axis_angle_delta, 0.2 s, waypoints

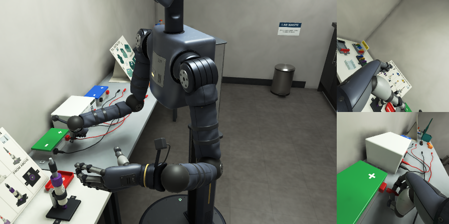R 472 -351 31, 31 -19 -93, -52 -86 1, 0, tips 19 36 105, 19 56 108, 7 45 63, -10 44 55, -22 42 51. L 435 327 397, 30 -95 -6, -95 -30 -2, 96, tips 15 12 123, 21 -106 124, 4 -106 125, -13 -107 122, -28 -104 102. Base. Camera 501 952 885, -35 -79 -50, -91 41 -2

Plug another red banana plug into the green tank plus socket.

right position: 0.8 -0.3 0.0; rotation: -0.02 -1.00 -0.01 0.1; gripper: 0.0; thumb: 0.3 2.5 -1.6; index: 0.6 -2.3 -1.9; middle: 0.0 0.0 0.0; ring: 0.0 0.0 0.0; little: 0.1 -0.1 0.0
left position: 0.1 -0.1 0.0
base: 0.0 0.0 0.0
